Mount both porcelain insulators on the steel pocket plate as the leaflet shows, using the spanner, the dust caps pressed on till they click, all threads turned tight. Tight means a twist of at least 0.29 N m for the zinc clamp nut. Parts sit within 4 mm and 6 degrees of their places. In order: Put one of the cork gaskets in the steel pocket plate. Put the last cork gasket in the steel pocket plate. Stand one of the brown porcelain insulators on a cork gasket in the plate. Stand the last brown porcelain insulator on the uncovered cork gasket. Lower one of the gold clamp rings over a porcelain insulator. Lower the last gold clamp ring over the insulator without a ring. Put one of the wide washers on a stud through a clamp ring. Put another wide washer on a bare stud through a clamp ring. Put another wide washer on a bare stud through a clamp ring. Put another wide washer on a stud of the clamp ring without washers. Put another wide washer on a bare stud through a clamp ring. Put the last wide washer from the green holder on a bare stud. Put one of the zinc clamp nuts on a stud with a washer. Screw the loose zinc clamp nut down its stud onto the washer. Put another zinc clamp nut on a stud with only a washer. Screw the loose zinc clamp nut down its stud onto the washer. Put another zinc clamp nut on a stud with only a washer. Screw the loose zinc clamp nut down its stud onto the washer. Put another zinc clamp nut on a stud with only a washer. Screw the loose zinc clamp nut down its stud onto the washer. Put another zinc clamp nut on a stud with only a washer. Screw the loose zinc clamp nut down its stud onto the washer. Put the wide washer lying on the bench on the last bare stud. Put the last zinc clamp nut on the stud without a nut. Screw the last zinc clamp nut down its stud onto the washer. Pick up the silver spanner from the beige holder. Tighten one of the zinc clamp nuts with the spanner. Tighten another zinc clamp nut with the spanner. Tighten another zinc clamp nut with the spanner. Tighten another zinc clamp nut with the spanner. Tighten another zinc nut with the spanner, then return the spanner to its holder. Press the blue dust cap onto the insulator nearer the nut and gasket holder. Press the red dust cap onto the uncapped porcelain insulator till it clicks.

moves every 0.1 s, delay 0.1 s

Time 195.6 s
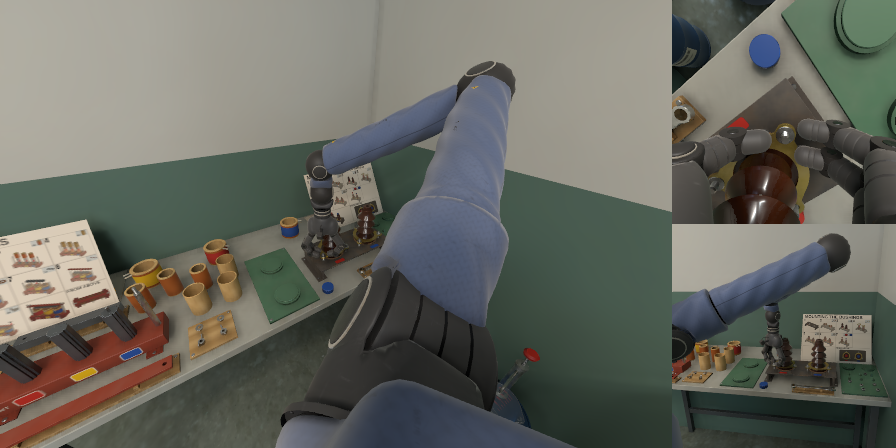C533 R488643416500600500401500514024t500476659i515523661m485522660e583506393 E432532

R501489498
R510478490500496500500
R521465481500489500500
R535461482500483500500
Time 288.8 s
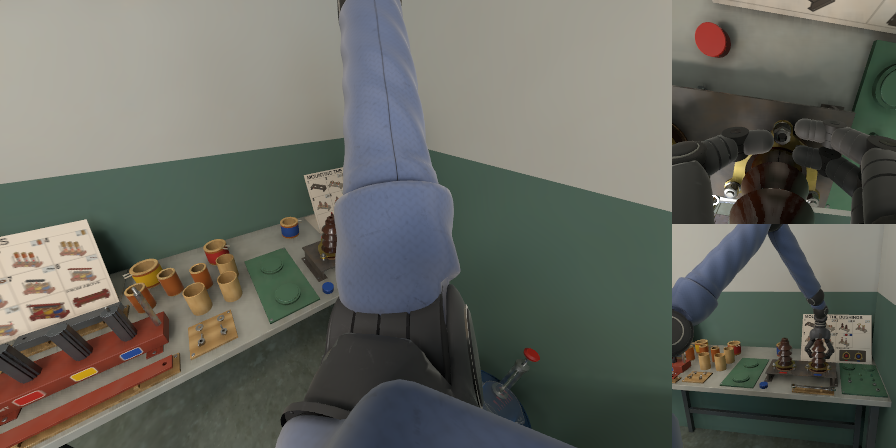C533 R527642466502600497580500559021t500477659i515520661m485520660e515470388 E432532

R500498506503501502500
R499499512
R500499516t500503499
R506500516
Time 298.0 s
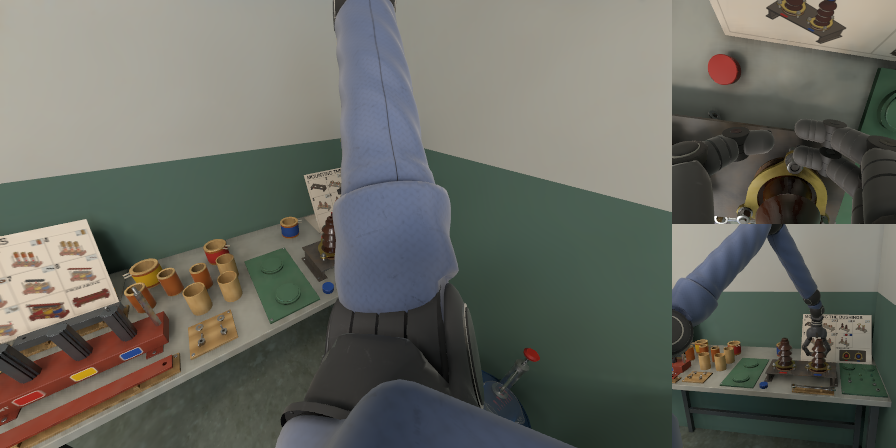C533 R518643470500600500581500559020t500478658i515520661m485521660e514472389 E432532

R515499488
R513499484
R516497487498500499500m500496499
R521498492497500497500
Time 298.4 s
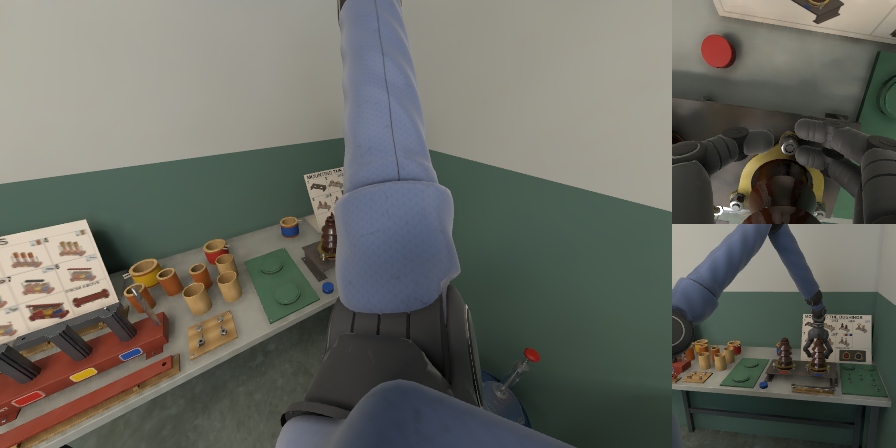C533 R524643466500600499580500559020t500478658i515520661m485522660e516470388 E432532

R513500501499500499500m500498500
R501500508502500502500
R499499513m500501500
R501499516
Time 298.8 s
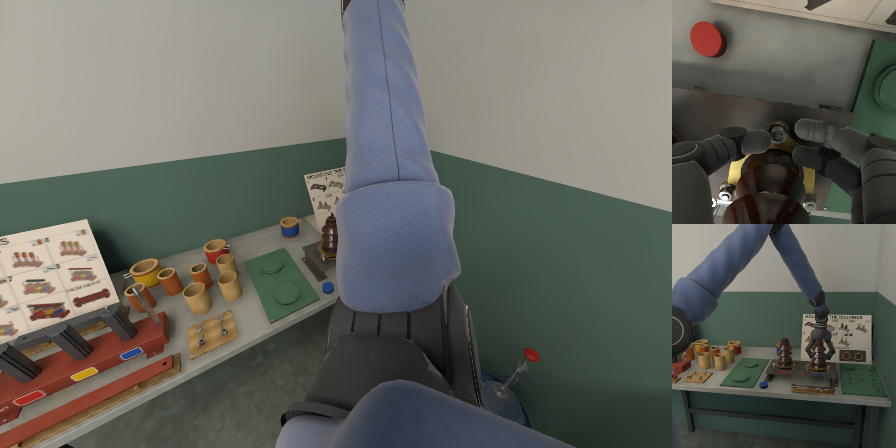C532 R526643470500600499580501560024t500473660i515520661m485520660e518471390 E432532

R507500515501500500500t500505499
R512500512
R506499510t500509497
R495499507t500509497
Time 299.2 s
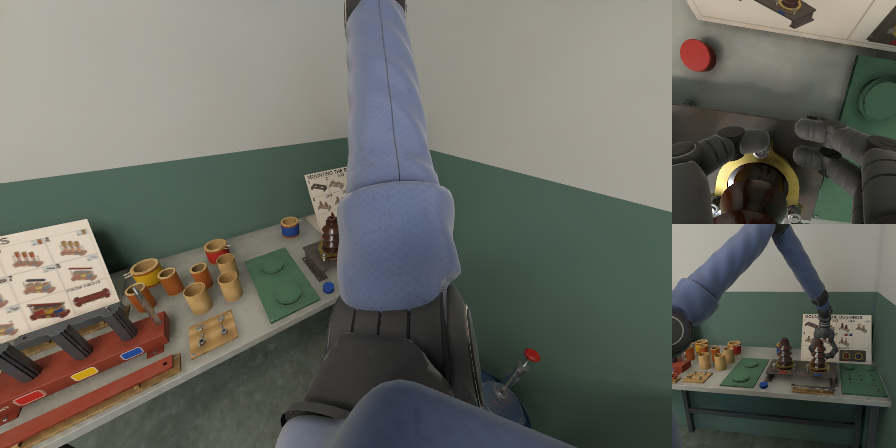C533 R528643474500600499581501559020t500478659i515520661m485521660e519474391 E432532

R479498500t500504499
R469497490t500499500
R475497487t500497501
R488498488t500497501
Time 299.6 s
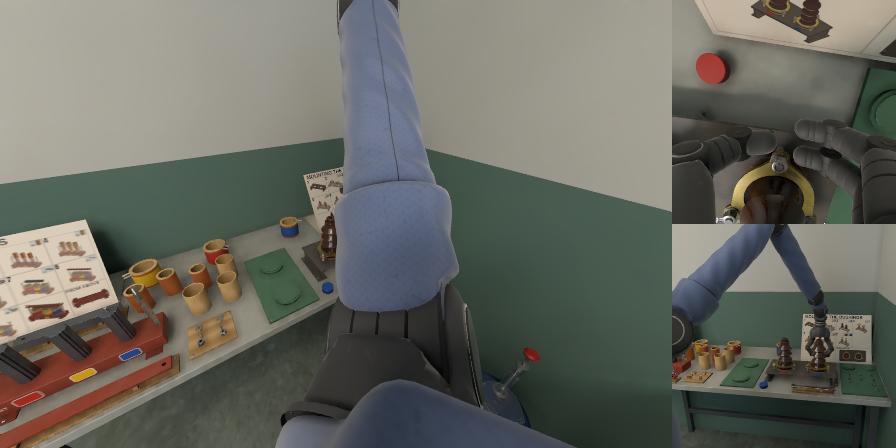C533 R517643472500600500580500560019t500479658i515520661m485521660e515473390 E432532

R503499490
R513499492
R515499488
R513499484m500498500
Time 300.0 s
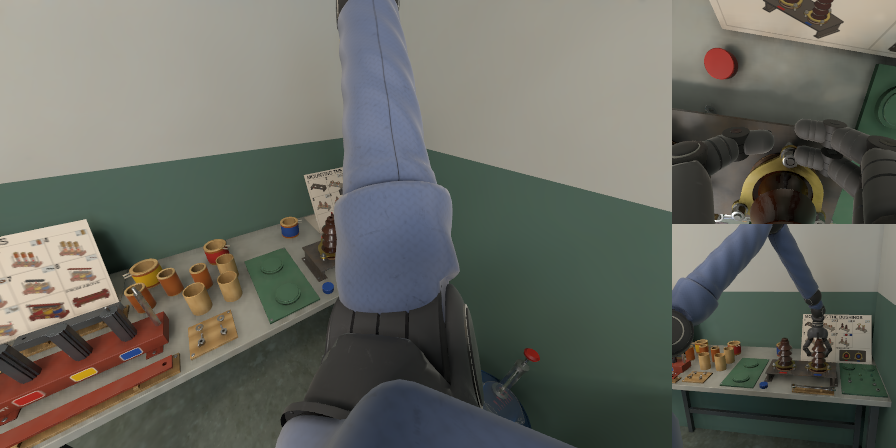C533 R521643467500600500580500560021t500478659i515520661m485524661e515471389 E432532

R510497489
R510498495m500496499
R507499499
Rm500499500
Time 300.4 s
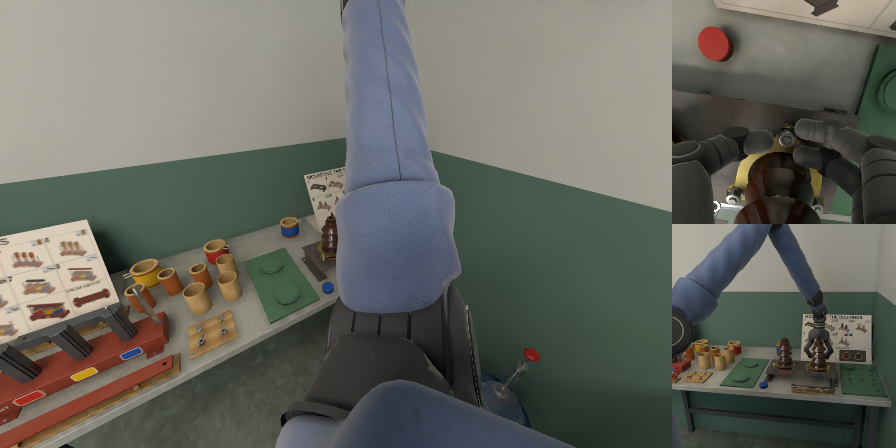C533 R525643466500600500580500560019t500478659i515520661m485520660e517470388 E432532

R501499499
Rm500501500
R502498498
R507497497498500498500
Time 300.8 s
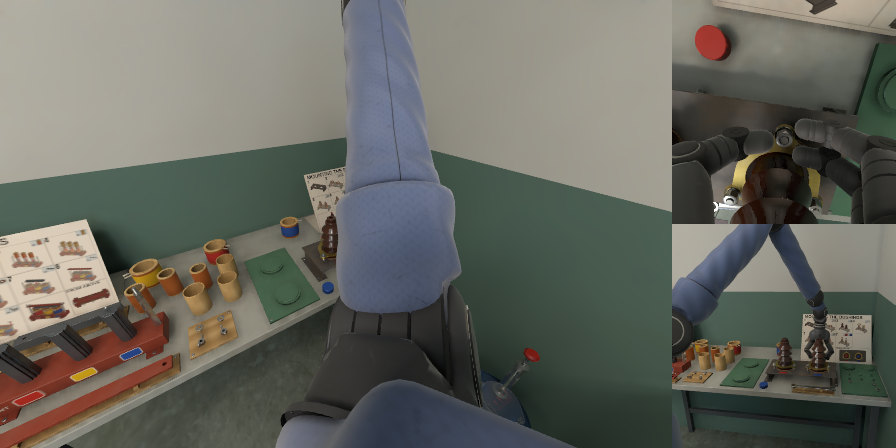C533 R525643466500600500580500560020t500478659i515520661m485520660e517470388 E432532

R510497496497500497500
R505498501500500500500
R500499507503500502500
R499499513
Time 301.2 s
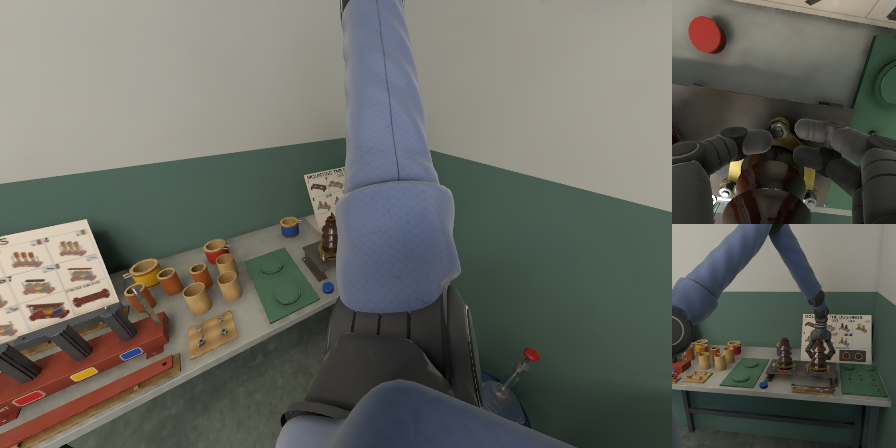C533 R527643467500600500580500560023t500475660i515520661m485521660e518471389 E432532

R500499517t500503499
R506500515t500505498
R512501511t500508497
R507500511t500510496
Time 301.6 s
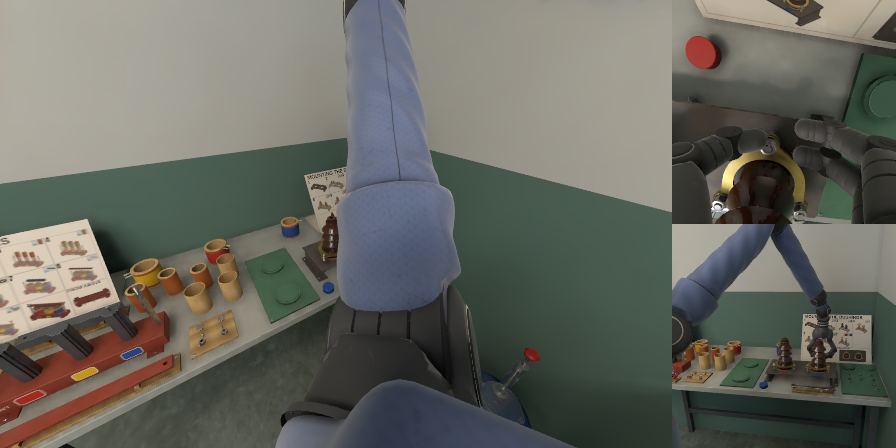C533 R528643473500600500580500559024t500474660i515520661m485521660e519473391 E432532

R495500508t500509497
R478499500t500502499
R469497490t500498501
R476497486
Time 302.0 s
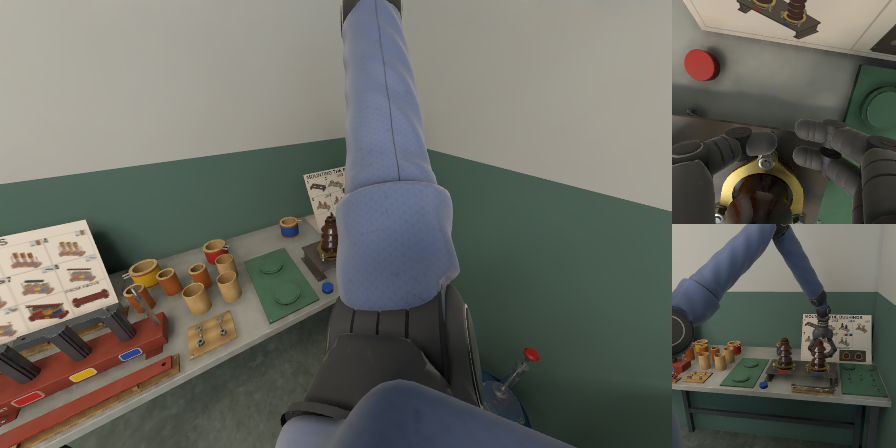C533 R519643473500600500580500560017t500481657i515520661m485521660e515473391 E432532

R489498488
R503499490500500501500t500499501
R513498492
R515499488t500499500
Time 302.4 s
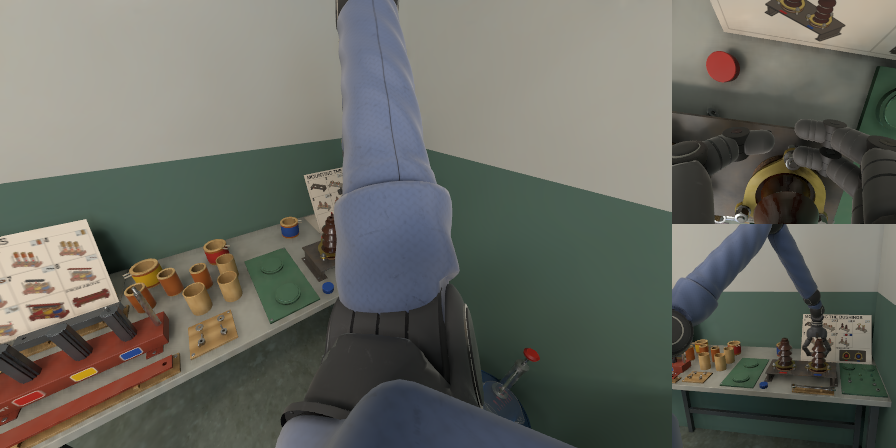C533 R519643470500600500580500560020t500478659i515520661m485522660e516471389 E432532

R514500483m500499500e502502501
R511498488
R510498495m500496499
R507499499
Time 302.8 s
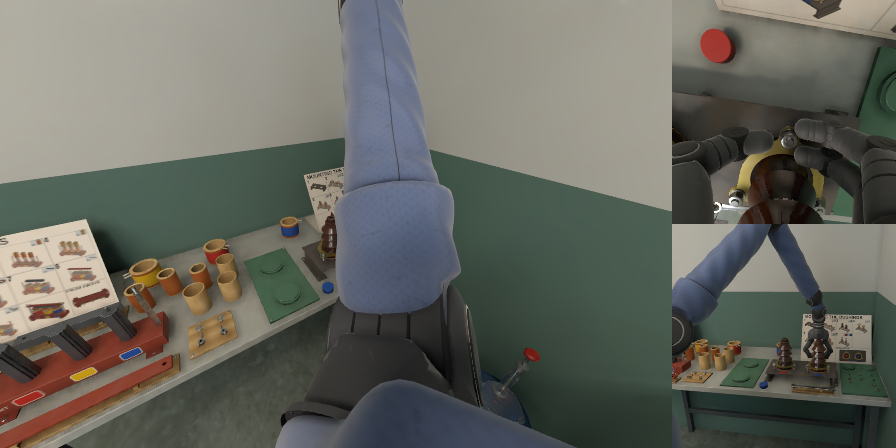C533 R524643466500600500580500560020t500478658i515520661m485521660e516470388 E432532

Rm500499500
hold
Rm500501500
R502498498
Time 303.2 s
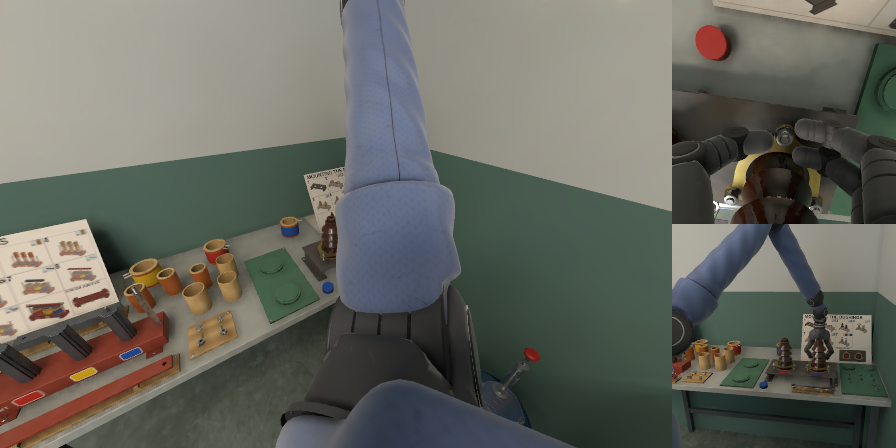C533 R525643466500600500580500559020t500478658i515520661m485520660e517470388 E432532

R506498497498500499500
R510498495496500497500
R508498496
hold
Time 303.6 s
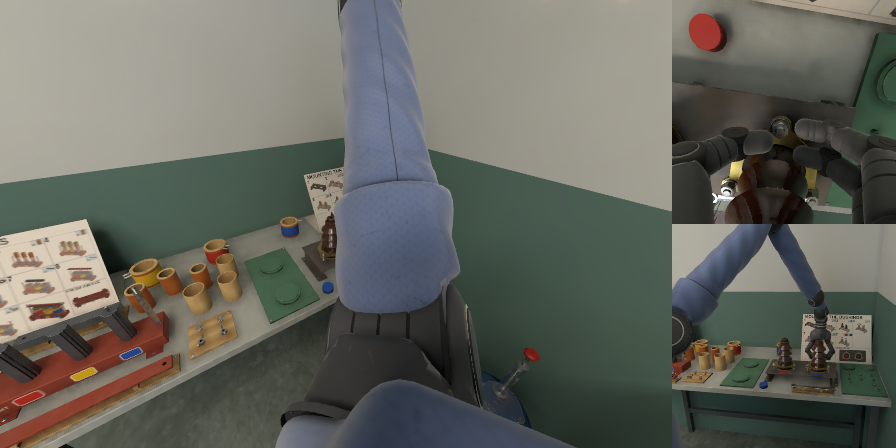C533 R528643465503600496580500559021t500477659i515520661m485521660e515471389 E432532

hold
Rt500501500
R500498501
R499499503501500501500
R499499505502500502500
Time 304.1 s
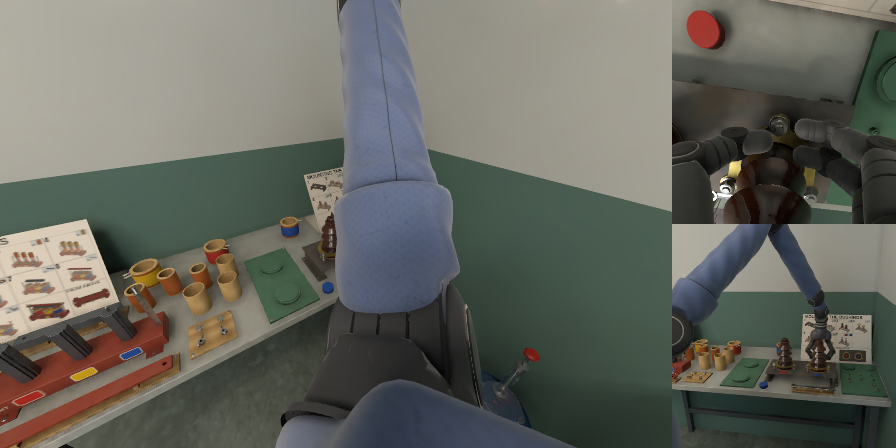C533 R527643465502600497580500560021t500477659i515520661m485521660e516471389 E432532

R499499506502500501500
R499499506502500501500t500503499
R498498505
R499498505502501501500t500504498
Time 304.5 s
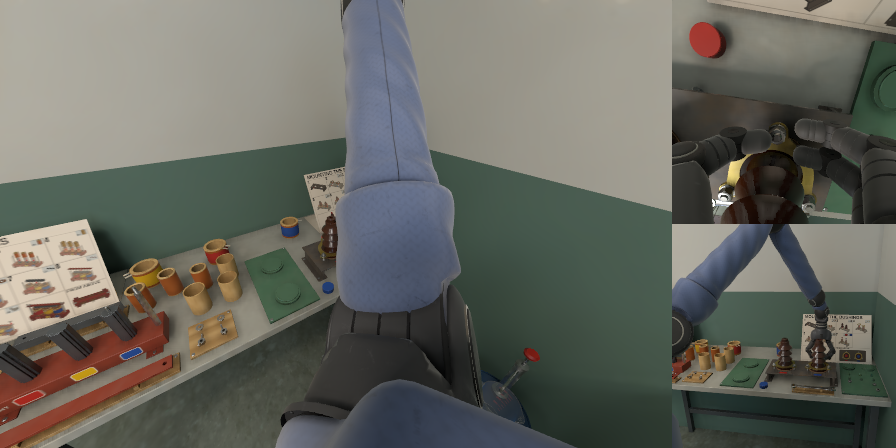C533 R526643468500600499580501560022t500476659i515520661m485521660e517471389 E432532

R500499506t500505498
R502499506
R502499507
R503499506t500507497
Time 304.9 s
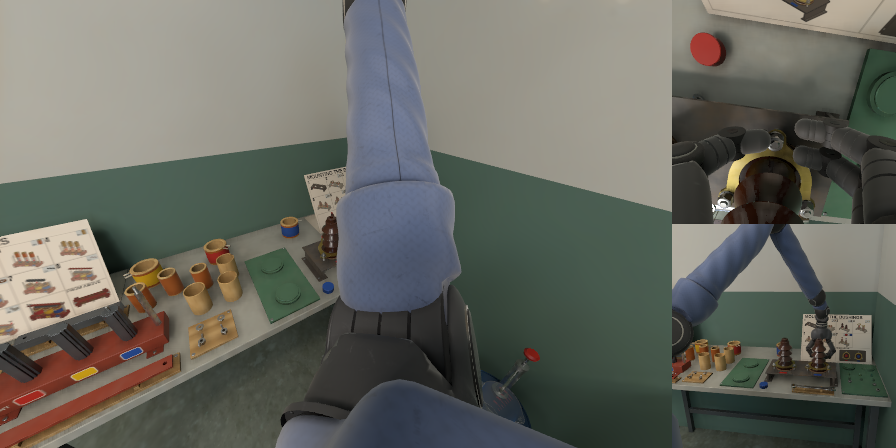C533 R526643470499600500581501559023t500474660i515520661m485521660e518472390 E432532

R506499505t500508497
R507499504t500509496
R508499502
R506499500
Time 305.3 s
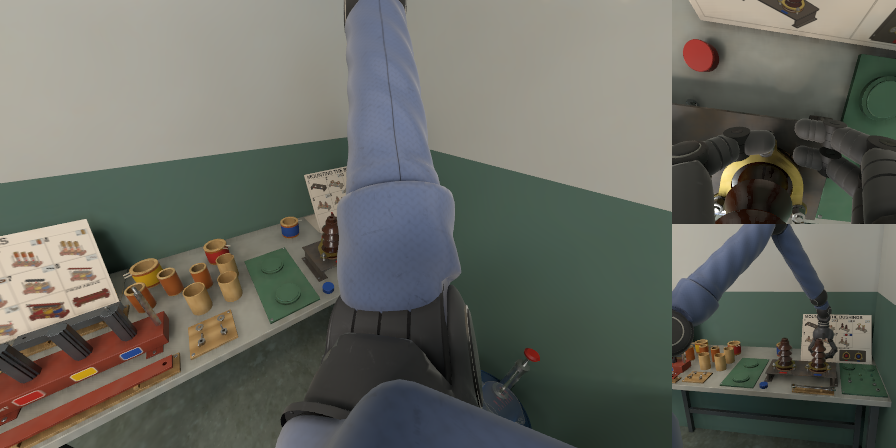C533 R527643473500600500581500559016t500482657i515520661m485521660e519473390 E432532

Rt500502500
Rt500500501
Rt500498501
Rt500497501
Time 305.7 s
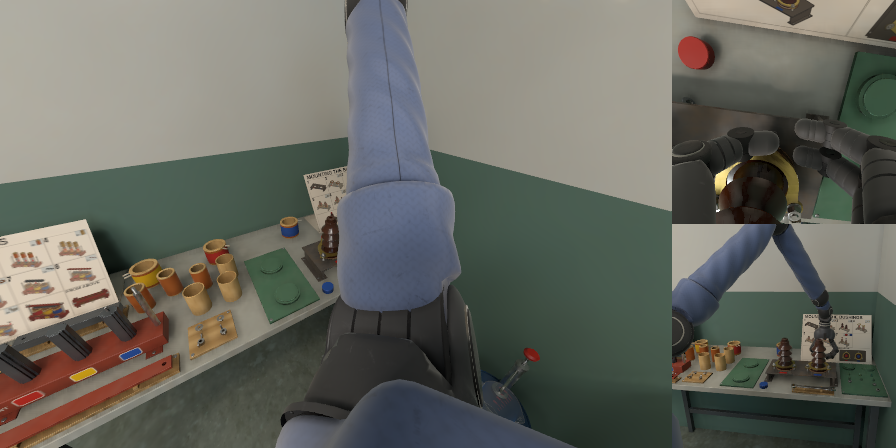C533 R528643473500600500581500559015t500483657i515520661m485521660e519473391 E432532

R496499502t500496502
R490499505t500496502
R479498499t500497501
R467498488
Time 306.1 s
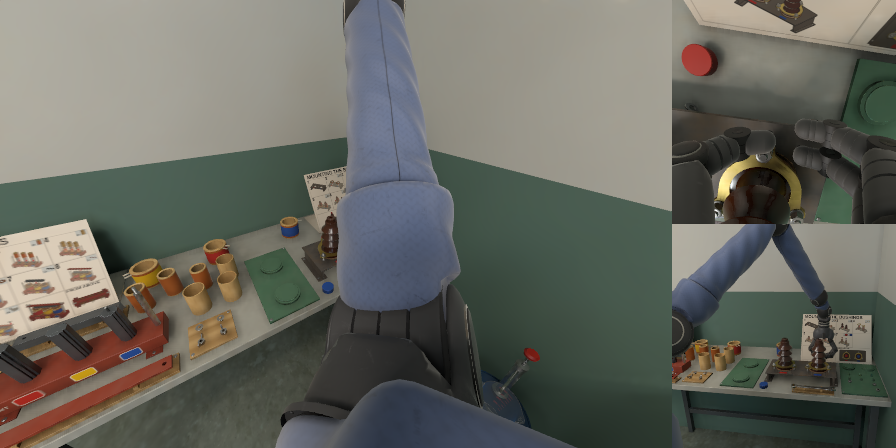C533 R520643473500600500581500559019t500479658i515520661m485521660e517473391 E432532

R473497487t500499500
R490497493
R499498498
hold
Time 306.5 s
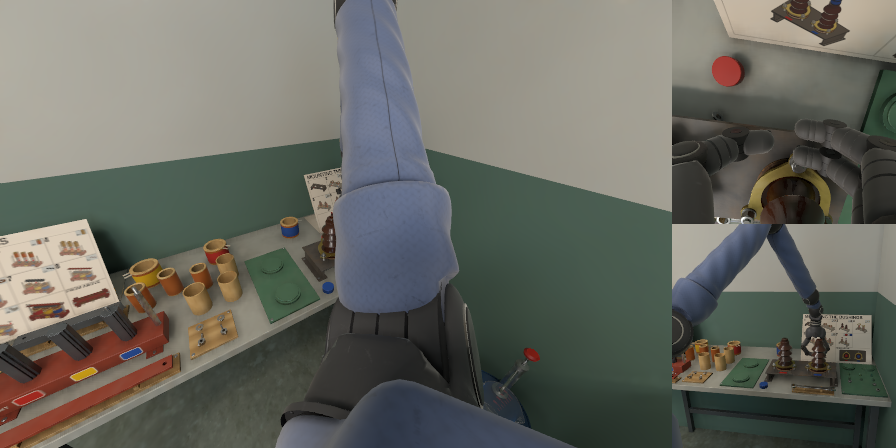C533 R516643470500600500581500559019t500478658i515520661m485521660e514472390 E432532

hold
R502498498
R504498497
R506498497
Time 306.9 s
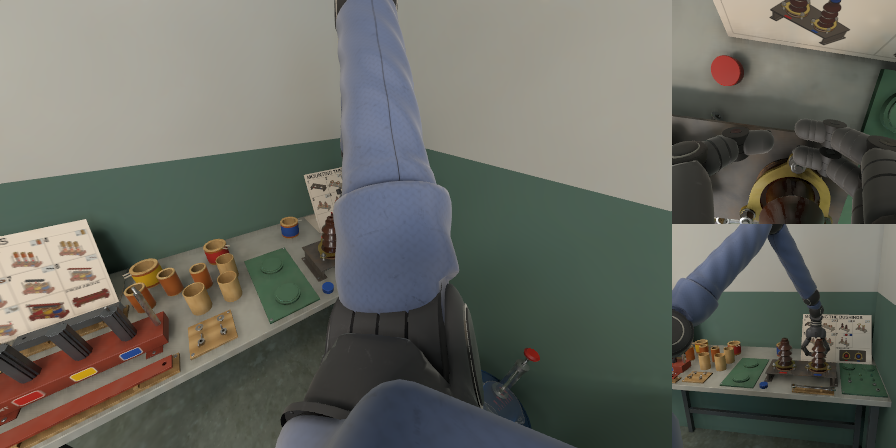C533 R517643470500600500581500559019t500478658i515520661m485521660e514472389 E432532

R506498497
R506499497
R507499497m500500501
R508499497
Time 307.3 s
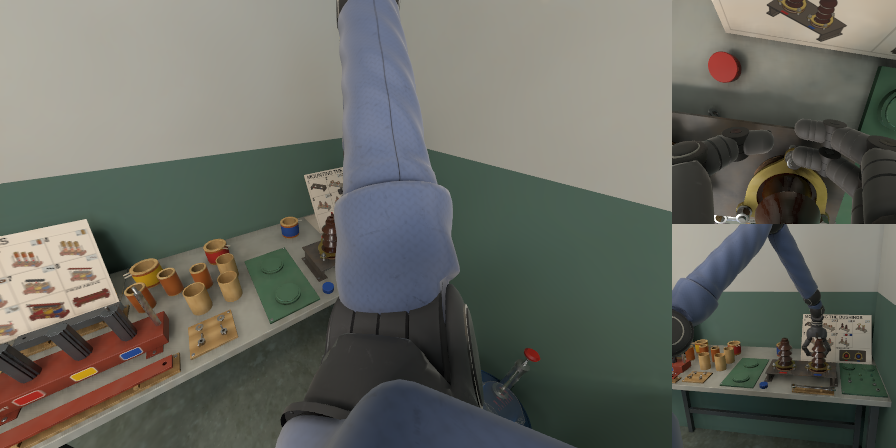C533 R518643470500600500580500559019t500478658i515520661m485519659e516471389 E432532

R509499495
R510499493m500503501
R510499491m500503501
R506499492500500500500
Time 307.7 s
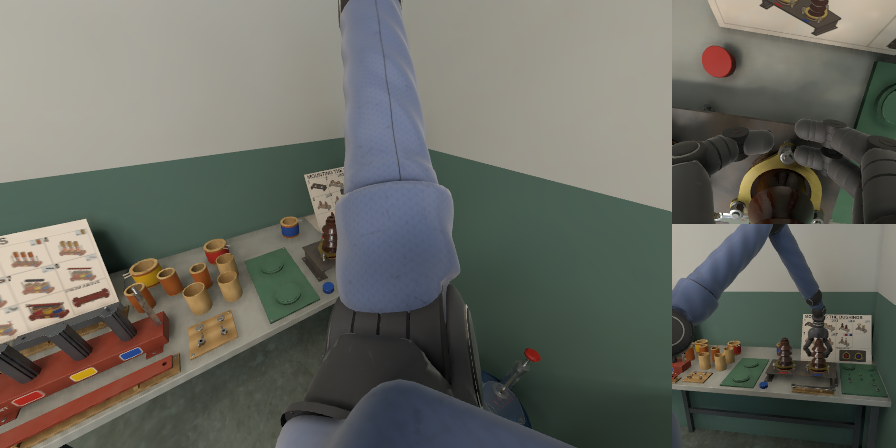C533 R521643469500600500581500559020t500478658i515520661m485522660e516471389 E432532

R503498494m500499500
R502499494
R502499494
R501499495m500498499
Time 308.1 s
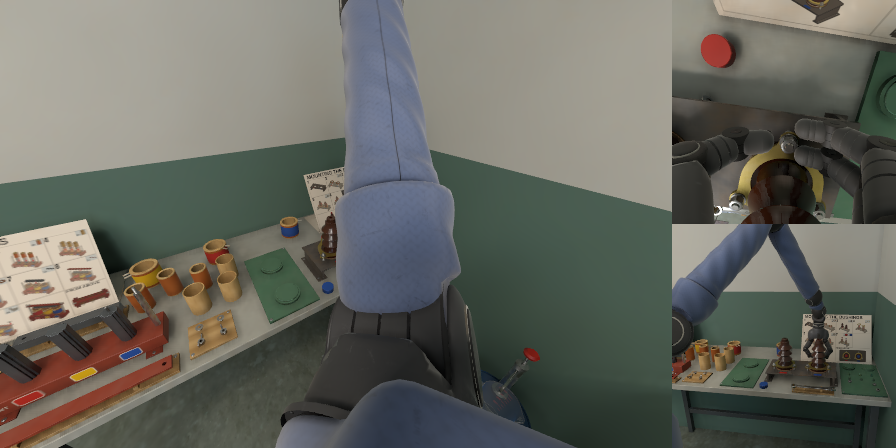C533 R522643466500600500580500560020t500478658i515520661m485522661e516470388 E432532

R501498496
Rm500497499
hold
hold
R510498497498500498500m500496499
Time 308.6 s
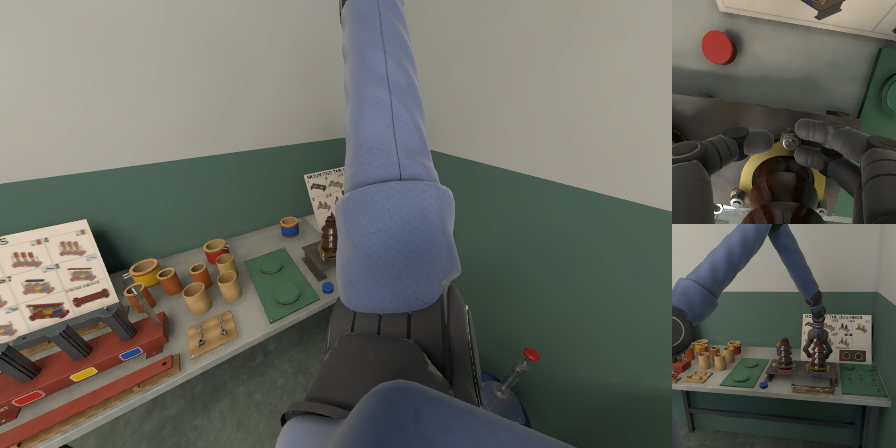C533 R522643466500600500580500560020t500478658i515520661m485522661e516470388 E432532

R519498495496500497500
R515498496m500499499
Rm500501500
R501498498
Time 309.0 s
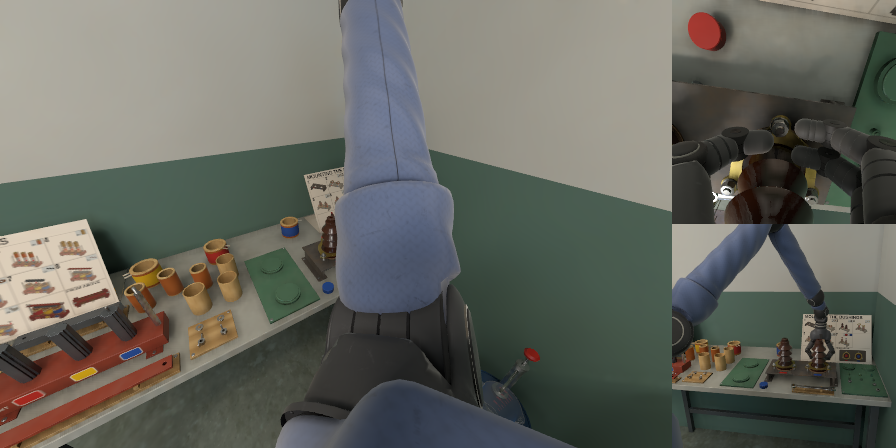C533 R528643465502600496580500559019t500478659i515520661m485519660e516470388 E432532

hold
R500498499
R500499501
R500499503501500501500
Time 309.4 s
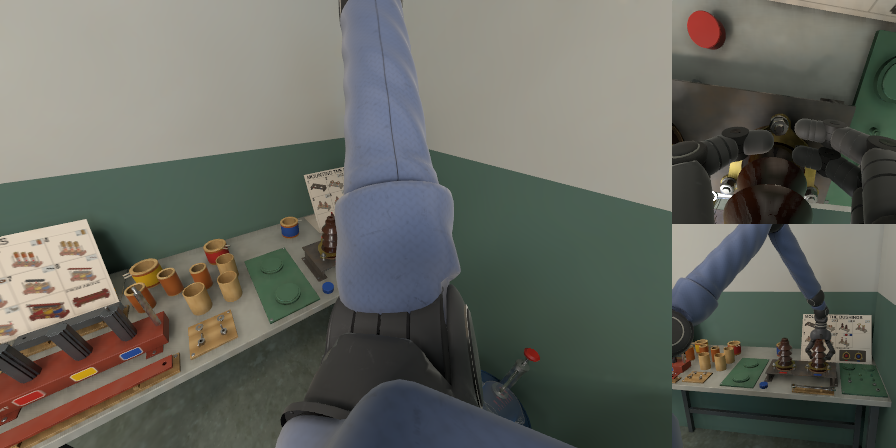C533 R528643465503600496580500559019t500478658i515520661m485520660e516471389 E432532

R499498505502500501500
R499498506502500501500
R498499506502500501500
R498498505502500501500t500504499
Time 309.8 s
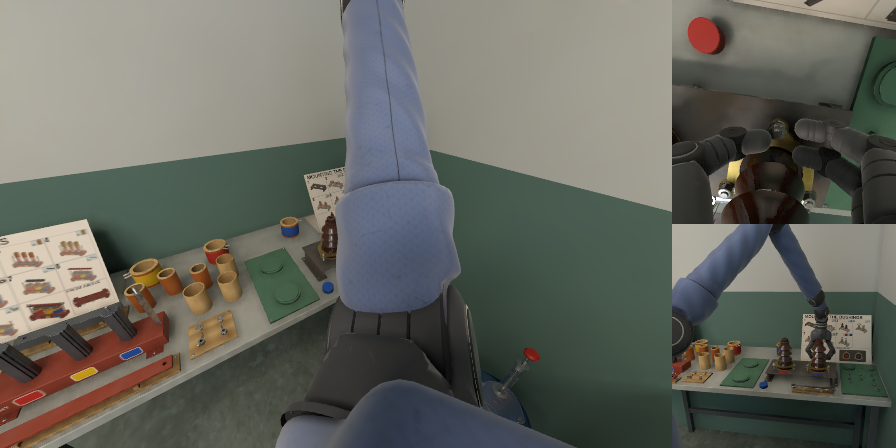C533 R527643467501600498580500560022t500475660i515520661m485520660e517471389 E432532

R498498505
R499499506501501501500
R501499507t500505498
R502499507501500500500
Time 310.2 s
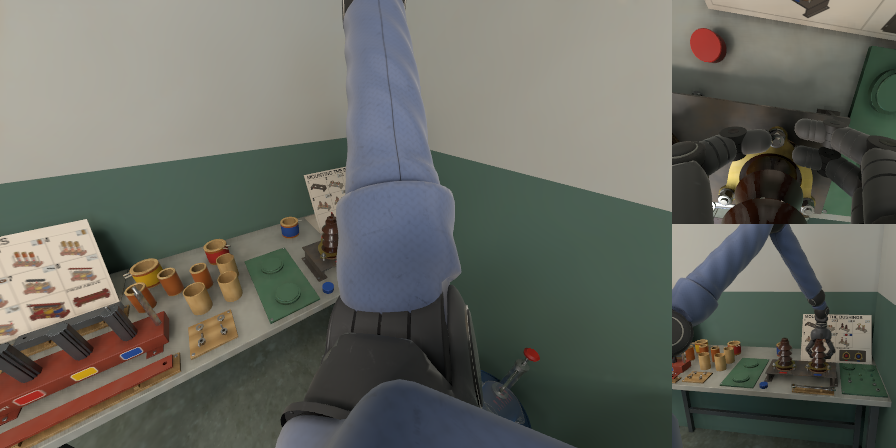C533 R526643470500600499581501559023t500474660i515520661m485520660e519472390 E432532

R503500506t500507497
R505499505t500509496
R507499505t500510496
R508499505t500511495
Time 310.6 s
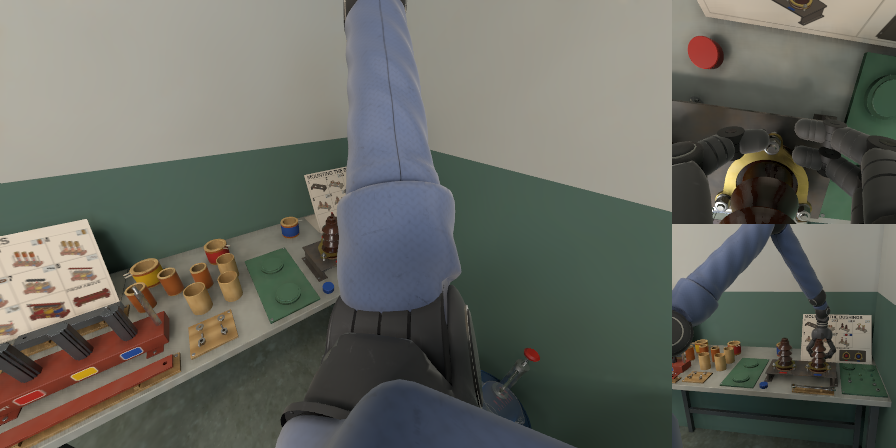C533 R526643472500600500580500559025t500472661i515520661m485520660e519472391 E432532

R508499504t500513494
hold
Rt500505497
Rt500500501
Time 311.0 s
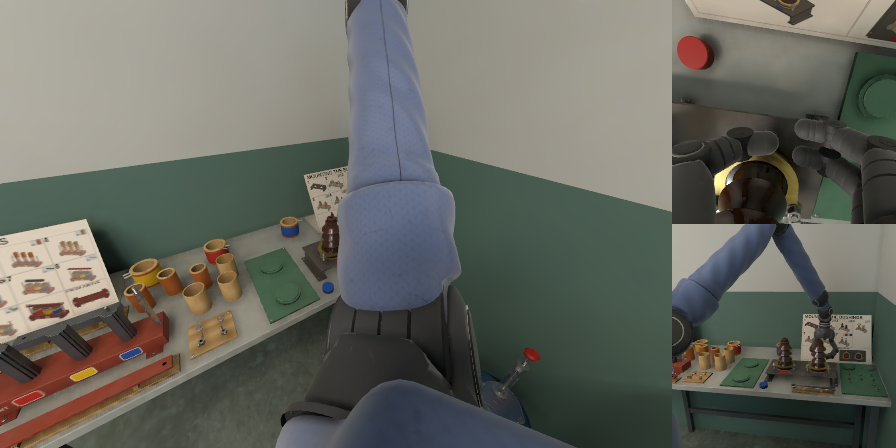C533 R528643473500600500581500559012t500485655i515520661m485520660e519473390 E432532

Rt500495503
Rt500493503
Rt500494502
R499499498t500495502
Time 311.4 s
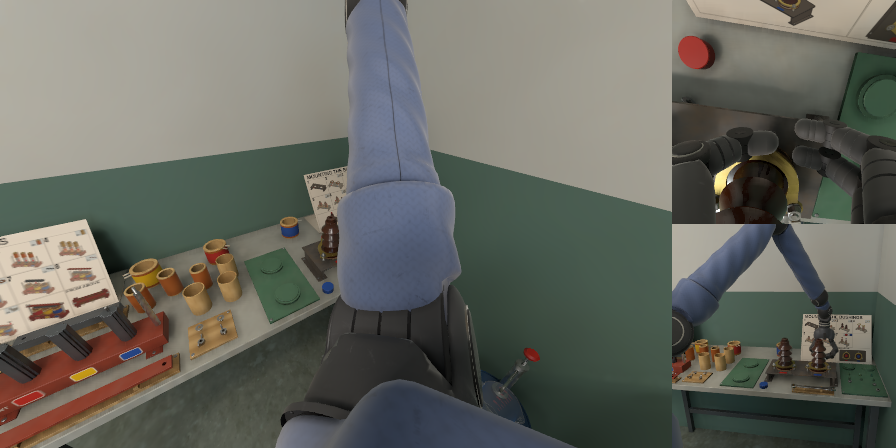C533 R528643473500600500580500559016t500482657i515520661m485520660e519473391 E432532

Rt500495502
Rt500495503
Rt500494503
Rt500493503
R497499499t500493504
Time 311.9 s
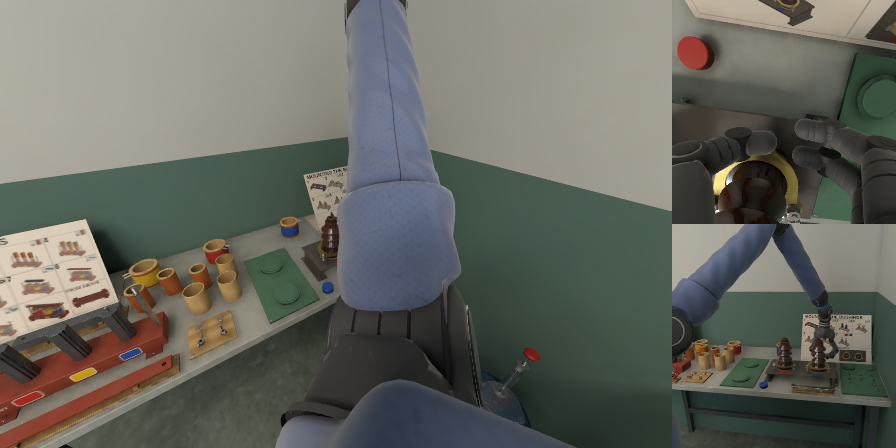C533 R527643473500600500580500559017t500481657i515520661m485520660e519473390 E432532

R492499502t500492504
R485498502
R473499494t500501499
R469499487t500503498
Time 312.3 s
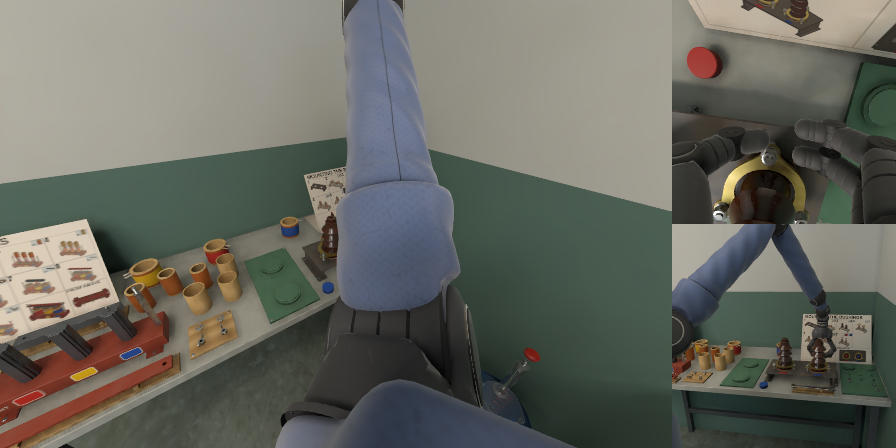C533 R520643473500600500580500559023t500474660i515520661m485520660e516473390 E432532

R481498489t500504498
R494497496
hold
hold
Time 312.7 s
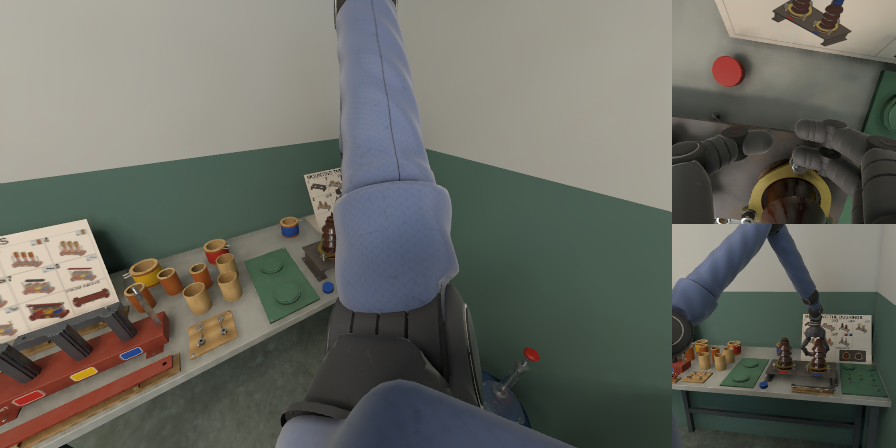C533 R515643471500600500580500559020t500478658i515520661m485520660e514472390 E432532

hold
hold
R501497499
hold
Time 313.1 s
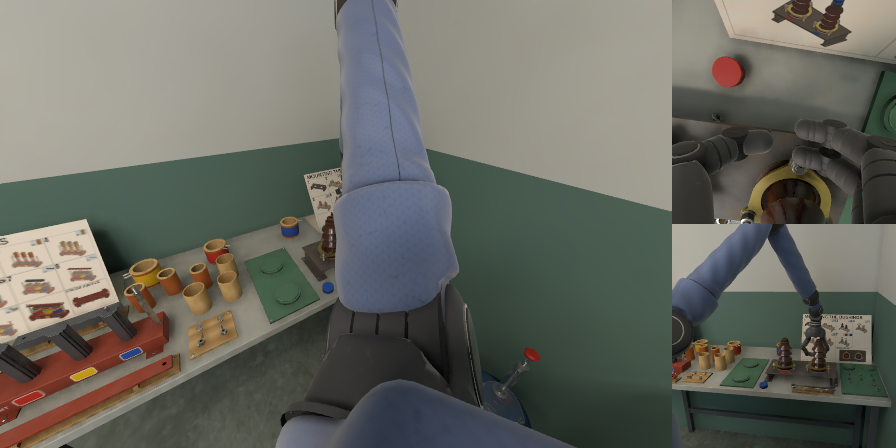C533 R515643471500600500580500559020t500478658i515520661m485520660e514472390 E432532

hold
hold
R502498498
R504498497
R506498496
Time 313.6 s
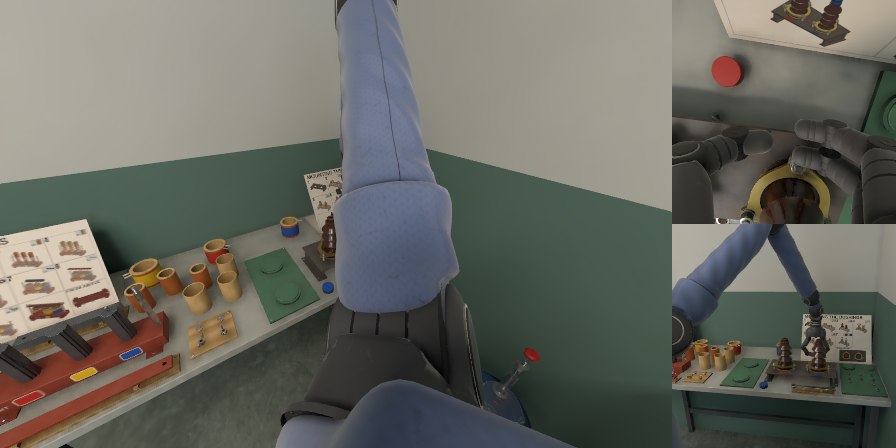C533 R516643470500600500580500559020t500478658i515520661m485520660e515472389 E432532

R506498497
R506498498
R506499497
R508499497m500502501
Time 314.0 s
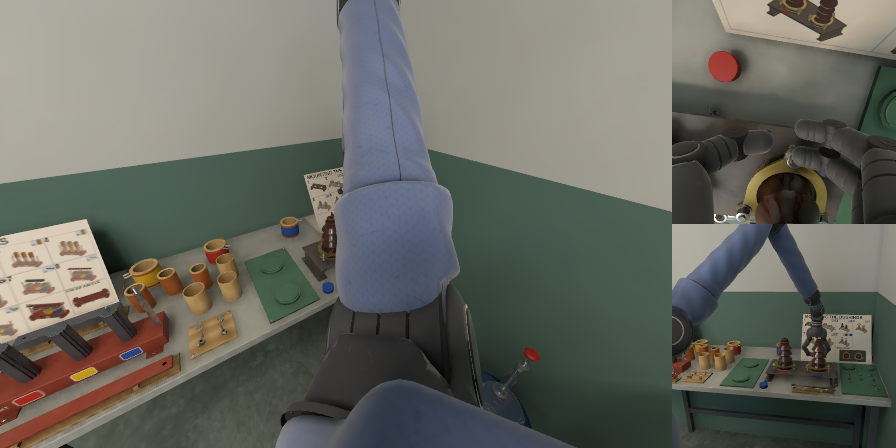C533 R518643470500600500580500560019t500478658i515520661m485519659e516471389 E432532

R509499496e500506506
R510499493
R510499491m500505502
R501498499
